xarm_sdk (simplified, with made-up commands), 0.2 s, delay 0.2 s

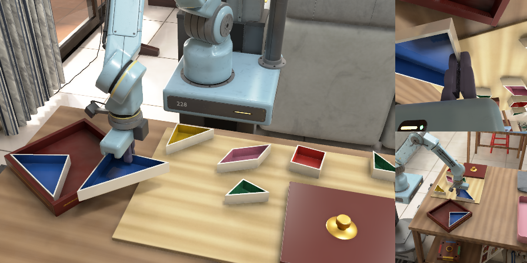R 560 -60 91, -1 0 -100, -100 8 1, 2. Camera 1252 256 718, -78 -19 -60, -24 97 1
arm.set_servo_cartesian([560.2, -59.7, 91.0, 179.6, -0.3, -94.8])
arm.set_gripper_position(28)

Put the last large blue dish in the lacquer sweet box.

arm.set_servo_cartesian([532.9, -156.0, 82.0, 179.6, -0.2, -79.4])
arm.set_gripper_position(0)
